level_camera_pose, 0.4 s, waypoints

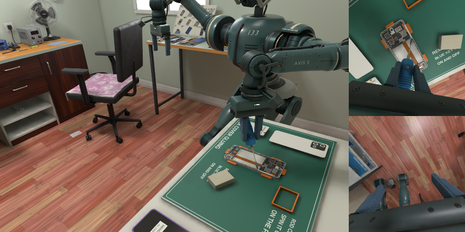R -78 299 1176, 0 100 0, -54 0 84, 110. L 199 406 578, 2 100 -9, -99 0 -16, 29. Base. Camera 492, -3 49 87, 100 5 0
R481575544500600500446500584110 L550602395502600491401500484029 B500500500

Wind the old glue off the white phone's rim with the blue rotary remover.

R480575544 L548602396502600490401500484000
